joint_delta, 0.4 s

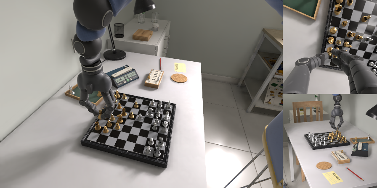R joints 121 16 -128 106 -55 21 -18, 734 -23 95, 0 0 -100, -97 -25 0, 7, tips 0 -14 177, 15 13 178, -15 19 178. Torso joints 537. Camera 442 338 532, 26 -74 -62, -93 -36 4

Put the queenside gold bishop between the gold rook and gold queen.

R489498497499502489500497t500501500i500497499m500500499
